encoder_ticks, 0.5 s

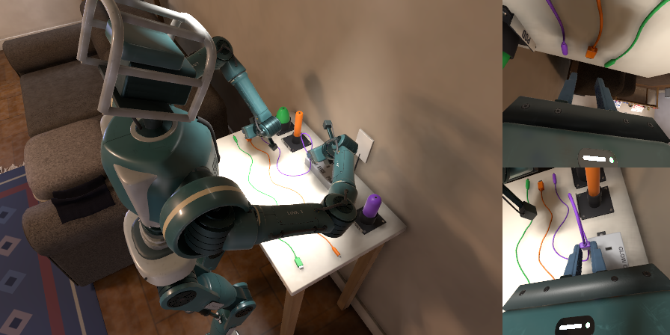R joints 70 14 -85 61 -74 53 -56, 546 62 92, -1 66 -75, 100 1 0, 17. L joints 92 28 -134 98 -108 95 -12, 417 318 67, -2 76 -65, -100 -3 -1, 34. Torso joints 434. Base. Camera -36 -588 995, 30 59 -75, 88 -47 -2
2839,2203,1080,2747,1206,2648,1407,17,3099,2363,522,3162,820,3133,1907,34,434,0,0,2048

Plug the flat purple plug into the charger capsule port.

2838,2136,1111,2582,1242,2698,1301,0,3099,2362,522,3162,820,3134,1907,34,434,0,0,2048
